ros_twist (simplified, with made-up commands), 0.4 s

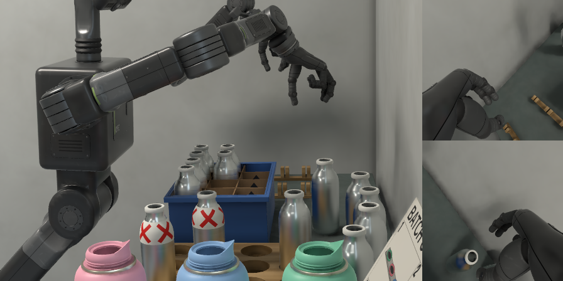R 555 78 1110, 2 1 -100, 92 38 2, 64, tips 15 7 124, 23 86 125, 6 86 125, -10 40 66, -21 40 59. L 452 440 1153, 0 0 -100, -96 26 0, 26, tips 15 -27 124, 21 -68 126, 4 -67 125, -9 -33 67, -20 -33 62. Base. Camera 550 -1673 1384, -14 97 -21, 99 13 -5

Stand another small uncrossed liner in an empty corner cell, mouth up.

right_twist: {linear: {x: 0.006, y: -0.003, z: -0.029}, angular: {x: 0.00, y: 0.00, z: 0.00}}
right_gripper: {position: 0.064}
right_thumb: {thumb_x: 0.000, thumb_y: 0.000, thumb_z: 0.000}
right_index: {index_x: 0.000, index_y: 0.000, index_z: 0.000}
right_middle: {middle_x: 0.000, middle_y: 0.000, middle_z: 0.000}
right_ring: {ring_x: 0.000, ring_y: 0.000, ring_z: 0.000}
right_little: {little_x: 0.000, little_y: 0.000, little_z: 0.000}
left_twist: {linear: {x: -0.003, y: 0.001, z: 0.001}, angular: {x: 0.00, y: 0.00, z: 0.00}}
left_gripper: {position: 0.025}
left_thumb: {thumb_x: 0.000, thumb_y: 0.000, thumb_z: 0.000}
left_index: {index_x: 0.000, index_y: 0.000, index_z: 0.000}
left_middle: {middle_x: 0.000, middle_y: 0.000, middle_z: 0.000}
left_ring: {ring_x: 0.000, ring_y: 0.000, ring_z: 0.000}
left_little: {little_x: 0.000, little_y: 0.000, little_z: 0.000}
cmd_vel: {linear: {x: 0.000, y: 0.000}, angular: {z: 0.000}}
